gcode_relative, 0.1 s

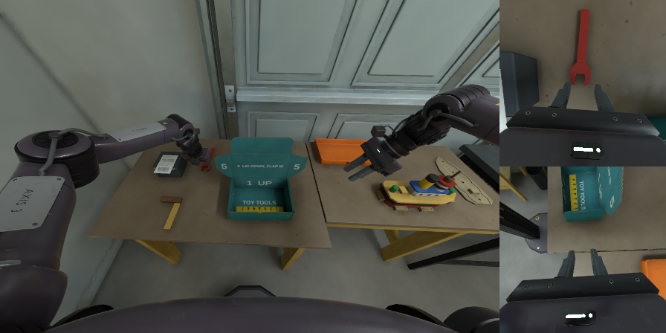R 483 -340 227, 1 50 -87, 100 -1 0, 30. L 674 223 64, 30 -3 -95, -12 -99 -1, 46. Base. Head 0 49. Camera 134 -1 663, 66 0 -75, 0 -100 0

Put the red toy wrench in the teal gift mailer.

T2 G91 G1 X17.8 Y-0.3 Z-7.0 A-0.4 B-3.3 C0.0 S45.8
